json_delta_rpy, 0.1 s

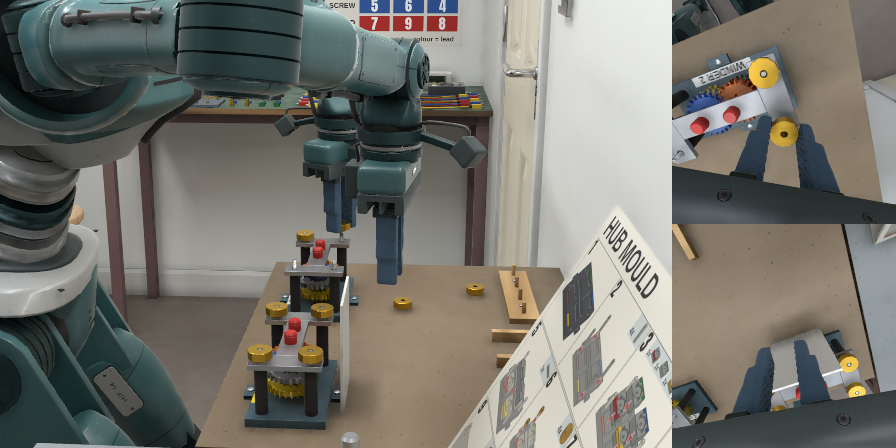R 370 -224 150, 0 0 -100, -30 -96 0, 21. L 345 132 99, 1 0 -100, 66 75 0, 25. Base. Camera 248 -1188 485, 6 96 -28, 100 -7 -1

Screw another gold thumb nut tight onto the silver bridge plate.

{"left": {"position": {"x": -0.2, "y": 0.0, "z": -2.2}, "grip": 0.00}}
